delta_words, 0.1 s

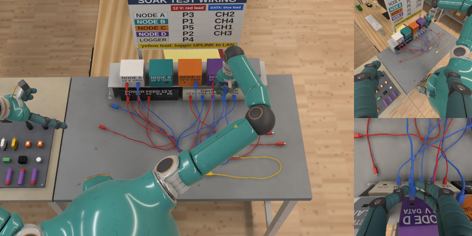R 166 1424 956, -5 100 6, -100 -5 -7, 9, tips 0 -15 145, 12 12 146, -12 11 146. L -390 1019 625, 45 78 45, 71 0 -71, 126, tips 0 75 145, 12 -74 147, -12 -74 147. Base. Camera 2433, -2 86 50, 100 2 0

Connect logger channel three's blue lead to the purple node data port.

R away 13 ccw 1 close 9t500518492i500486494m500486494 L away 1 B500500500
